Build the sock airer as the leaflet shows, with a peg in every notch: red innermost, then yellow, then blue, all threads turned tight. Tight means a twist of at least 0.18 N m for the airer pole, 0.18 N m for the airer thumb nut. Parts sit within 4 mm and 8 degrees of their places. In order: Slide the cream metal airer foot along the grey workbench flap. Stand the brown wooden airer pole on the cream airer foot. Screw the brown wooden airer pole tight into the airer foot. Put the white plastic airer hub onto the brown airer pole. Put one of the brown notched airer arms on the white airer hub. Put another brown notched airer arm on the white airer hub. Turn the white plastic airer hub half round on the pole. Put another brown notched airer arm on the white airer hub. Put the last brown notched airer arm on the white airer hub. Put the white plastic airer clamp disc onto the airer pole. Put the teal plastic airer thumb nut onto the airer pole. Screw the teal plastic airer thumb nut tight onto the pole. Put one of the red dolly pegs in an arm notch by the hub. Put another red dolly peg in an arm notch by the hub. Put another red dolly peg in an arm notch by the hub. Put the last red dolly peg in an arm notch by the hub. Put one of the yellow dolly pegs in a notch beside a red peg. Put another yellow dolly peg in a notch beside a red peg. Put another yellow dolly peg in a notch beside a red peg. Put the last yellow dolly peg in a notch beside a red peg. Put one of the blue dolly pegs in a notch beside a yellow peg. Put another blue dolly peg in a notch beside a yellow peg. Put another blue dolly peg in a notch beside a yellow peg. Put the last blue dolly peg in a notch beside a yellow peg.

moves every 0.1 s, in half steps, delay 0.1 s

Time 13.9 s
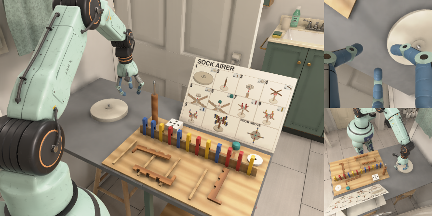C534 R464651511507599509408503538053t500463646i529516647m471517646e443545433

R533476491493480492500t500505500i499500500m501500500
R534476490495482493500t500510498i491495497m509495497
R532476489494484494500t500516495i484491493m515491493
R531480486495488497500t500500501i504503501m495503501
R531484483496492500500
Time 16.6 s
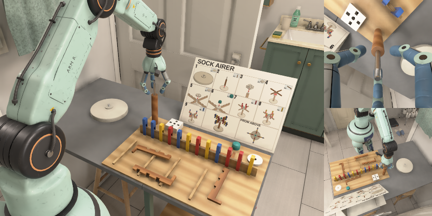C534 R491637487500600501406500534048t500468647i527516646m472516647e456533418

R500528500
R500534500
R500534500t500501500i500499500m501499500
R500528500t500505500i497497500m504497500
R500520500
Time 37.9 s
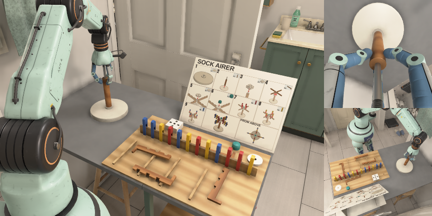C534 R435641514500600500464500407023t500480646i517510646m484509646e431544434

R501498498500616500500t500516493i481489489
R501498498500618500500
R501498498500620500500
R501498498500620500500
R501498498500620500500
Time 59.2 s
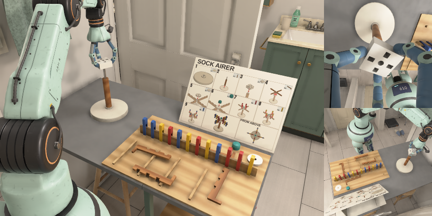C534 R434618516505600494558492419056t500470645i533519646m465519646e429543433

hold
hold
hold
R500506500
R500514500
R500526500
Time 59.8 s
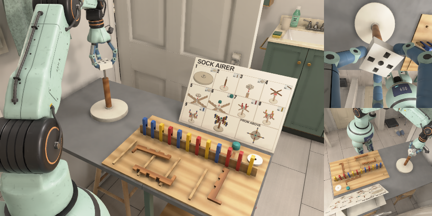C534 R434619516505600494558492419056t500470645i533519646m465519646e429544434

R500538500
R500544500
R500546500
R500536500
R500524500
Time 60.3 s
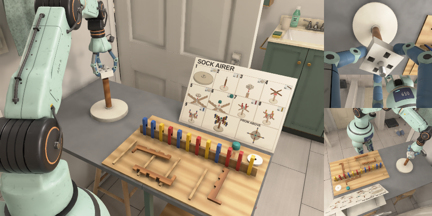C534 R434630516505600494558492419056t500470645i533519646m465519646e429546435

R500512500
R500508500
hold
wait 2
Rt500499501i479493494m521494494
Rt500487505i491502501m510501501
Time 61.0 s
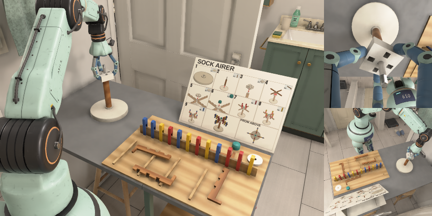C534 R434633516505600494558492419056t500470645i533519646m465519646e429547436

Rt500468506i511511505m489510505
Rt500458502i531519502m471519502
Rt500463497i536519498m466519498
Rm474513496
Rt500490497
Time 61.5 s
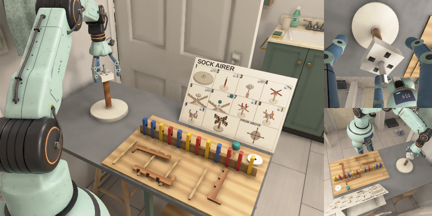C534 R434633516505600494558492419123t500428650i558535650m442535650e429547436

hold
Rt500498499
hold
R500494500
R500484500
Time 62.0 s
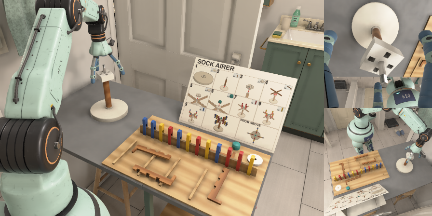C534 R434633516505600494558492419142t500418647i571541647m430541647e429547436

R500468500500498500500
R500454500499496502500
R499450497499494502500
R503458495499490502500
R505466491500486504500
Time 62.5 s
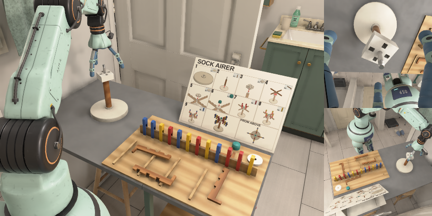C534 R434624516504600494560492420142t500418646i571541647m430541647e429544434

R509478484500482504500
R513488477500480504500t500513500i490494500m510494500
R515498470500478504500
R519508463500474504500t500512500i491495499m509495499
R523516456500472504500t500507500i492495499m508495499
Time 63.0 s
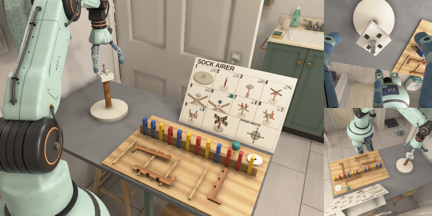C534 R437618511502600494573495432128t500428647i563536647m437536648e431538429

R526522451499472506500t500505500i491495500m509495500
R526524448500472507500t500505500i490494500m510494500
R526526448501470505500t500506500i490494500m510494500
R527526449501472505500t500507500i490494500m510494500
R527526449501472505500t500508500i490494500m510494500
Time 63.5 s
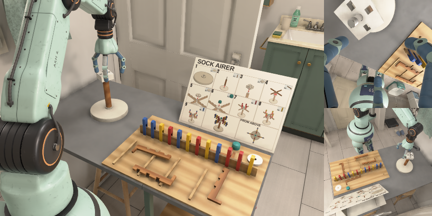C534 R444624497498600495589500454102t500438647i550528647m451529647e435529420

R527526449502472504500t500508500i490494498m510494498
R526528448502472504500t500508500i490494494m510494494
R526528448502472504500t500508500i489494490m510494490
R527526449502472504500t500508500i489494488m511494488
R527526449502472504500t500511493i492496491m508495491
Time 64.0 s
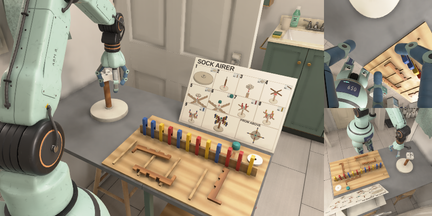C534 R451632483495600497598504480069t500450647i533519641m467519641e439523413

R527528446503474502500t500512490i497499495m503498495
R526526448503474502500t500512488i498499499m502499499
R526526448503472502500t500510493i499499500m501500500
R528526447503472502500t500505501i495497498m505497498
R527528449504474500500t500496504i499500500m501500500
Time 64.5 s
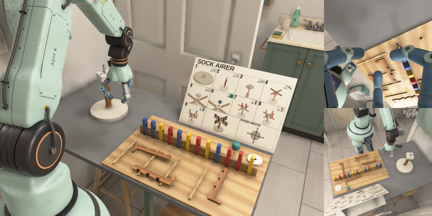C534 R459639469493600499600507506045t500468635i526515633m474515633e442520407

R527528449504474500500t500499499
R526526448503474499500t500502495i502501501
R526526448503474499500t500502497i499499500m501499500
R526526448503476499500t500504498i494496497m506496497
R528528447503474499500t500500499i499499499m501499499
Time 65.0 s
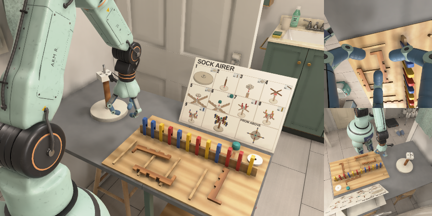C534 R466646455493600501595507531042t500469634i524514632m476514633e446518403

R527528449504474498500t500506497i496498498m504498498
R526528448502474497500t500501499i504502502m496502502
R526528448502474497500
R526528448501474498500
R526526448501476498500
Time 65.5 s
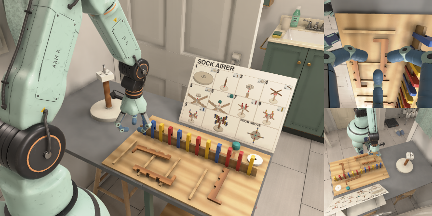C534 R474654441494600502585504553038t500472632i523513632m477513632e451518401

R527526446502476497500i501501500m499501500
R527526449500474496500
R525526450500474496500
R526528448500474496500
R527528449499474495500
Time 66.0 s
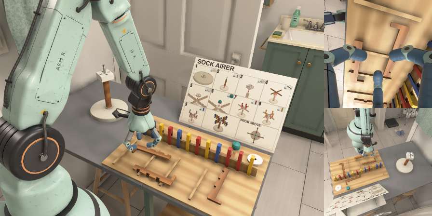C534 R481661427496600502570501572042t500471632i525515633m475515633e458520399

R525526450498476496500
R524526451498476496500
R520522461498480496500
R514516471498486496500
R507508483
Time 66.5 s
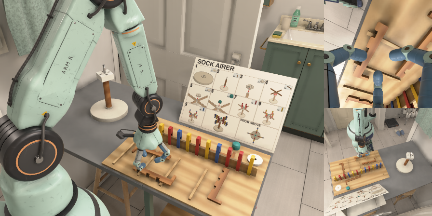C534 R488668414499600501552500586042t500471632i525515633m475515633e466523398

R502502492498498499500
hold
R499500502500500500500
hold
hold
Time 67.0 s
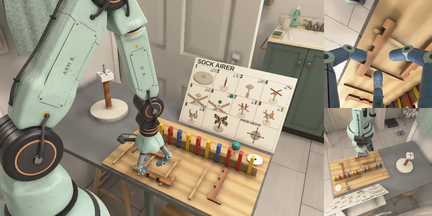C534 R489669412500600500549500587042t500471632i525515633m475515633e467523398

hold
R500506500
R500512500
R500520500
R500528500
R500532500
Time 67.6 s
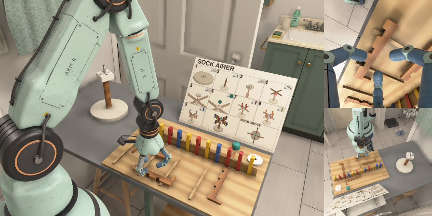C534 R489672411500600500549500587042t500471632i525515633m475515633e469525400

R500532500t500506500i496497500m504497500
R500524500
R500514500i496497500m504497500
R500506500t500503500i495498500m505498500
Ri495498500m505498500
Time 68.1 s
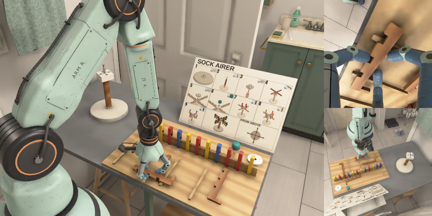C534 R489679411500600499549501587032t500477632i522512633m478512633e474531404

Rt500502500i495498500m505498500
Rt500503500i496497500m504497500
Rt500503500i496497500m504497500
Rt500504500i496497500m504497500
Rt500504500i498499500m505497500
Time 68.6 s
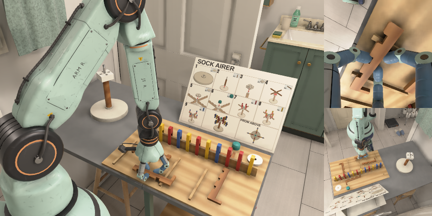C534 R489679411500600500549500587021t500480633i515509633m484509633e474531404

Rt500499500i501500500m505497500
Rm505497499
Rm505496499
Rm505496499
Rt500503498i497499498m502498498
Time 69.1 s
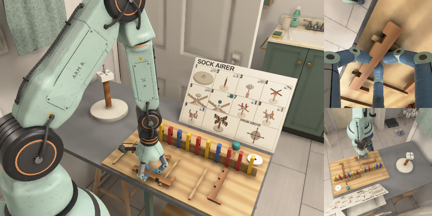C534 R489679411500600500549500587017t500479633i515508633m490507633e474531404

Rt500506497i494497496m504497496
Rt500509496i491495495m506495494
R500498500
R500484500m505493495
R499468506500504500500i498496498
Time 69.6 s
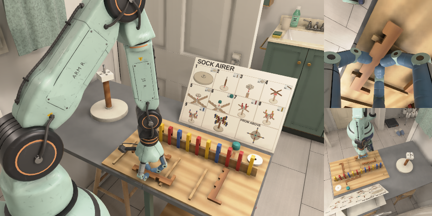C534 R489679411500600500549500587010t500481632i509507630m494507631e474531404

R492452534502522504500m503493496
R483444569504542509500
R475446594505558515500
R473448611510568519500
R471448617512570523500i499496499m502492497
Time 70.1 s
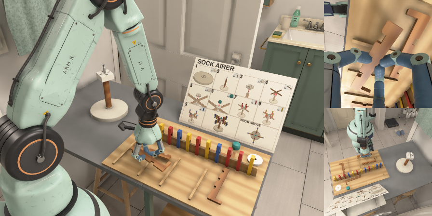C534 R485667425495600503572502570009t500481633i509506630m494506631e464523401

R470450616513568526500
R471450617512566530500
R470450619512566535500
R471450617513562538500t500508495m502492497
R472450616515560539500
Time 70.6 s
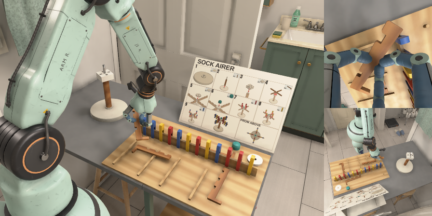C534 R476653457478595521597520514009t500481633i509506630m494506632e458522404

R470450619514558543500
R471450617514554547500
R471452617515550550500
R470452619516548553500i500496499m501492497
R472452620514544556500
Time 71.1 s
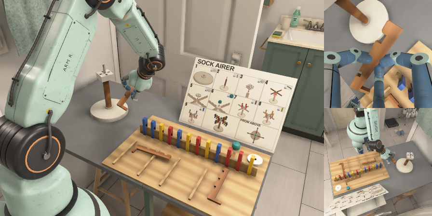C534 R467639489460579546577556471009t500481633i509506630m494506632e458527410

R471452617514538559500
R473452618515534562500
R473456614515528562500
R479474592512520551500
R486492564509514536500
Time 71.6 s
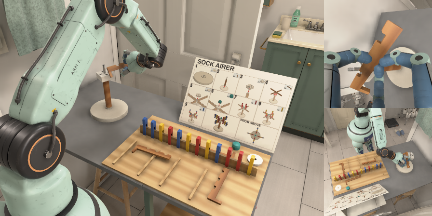C534 R458625521444547569524588459009t500481633i509506630m494506632e460538421

R493500533507508520500
R498502511
hold
hold
hold
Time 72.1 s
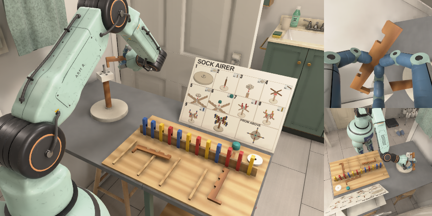C534 R456623530442534574506592462009t500481633i509506630m494506632e461544426

hold
R502502501503502502500
R502506501504502505500t500509494i501496499
R500510500506502506500
R499512502508502507500
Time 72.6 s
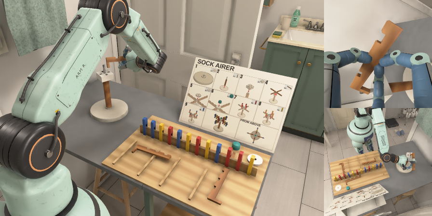C534 R456624530442532575504593464009t500481633i509506630m494506632e462545427

R499512502509502508500
R497512501509504508500
R499512502509504508500
R499512502508502507500
R499514502508502507500
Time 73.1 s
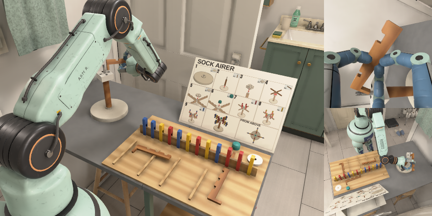C534 R456627530442522579497596471010t500481633i510506630m494506632e463550429

R499512502509502505500
R499510502505502503500
R501506503
R501506505
R502506508503500499500
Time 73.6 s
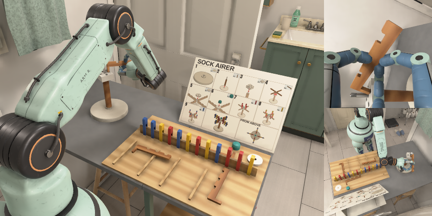C534 R456630531443516581493597476010t500481633i510506630m494506632e464554431

R501502505509500501500
R501496503518498501500
R501494498525498501500
R500494496530498501500
R500496493532498500500t500507496i496497497m505495495
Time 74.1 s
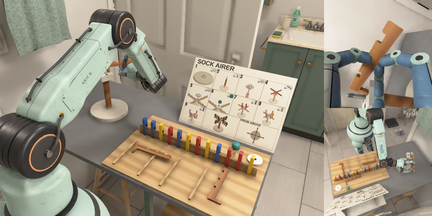C534 R456629532442506581493599487010t500481633i510506630m494506632e465558433

R499500495527498502500
R499504497515500502500
R499510497506500501500
R499512497
R500512500
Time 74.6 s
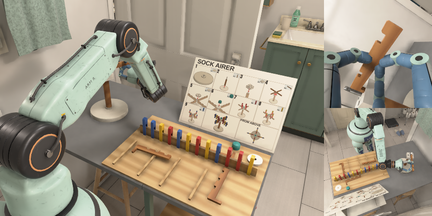C534 R456629531441490580492599506009t500481633i509506630m495506631e467566435

R500508500
hold
hold
R500500500m503493496
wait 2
R500502500499500502500
R500504500496500502500t500506497i498497498m502495497
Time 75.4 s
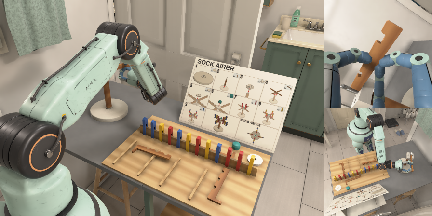C534 R456631531441490580492599506009t500481633i509506630m495506631e467567436

R499506502495500504500t500502499i499499499m501498499
R499506502494500506500t500499500i501501500m499501500
R500506500t500497500i503502500m497501500
Rt500495500i505502500m495502500
Rt500486500i516508501m480509500
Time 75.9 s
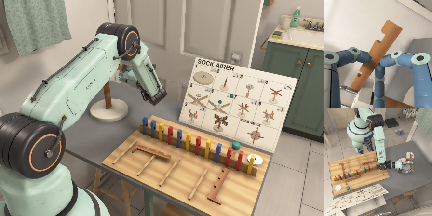C534 R455633531441491581488599503013t500479633i510508630m493508631e467568436

Rt500485501i514507502m482508501
R503500495t500492500i510505502m487505501
R507500488t500502499
R515500479t500506499
R524500467
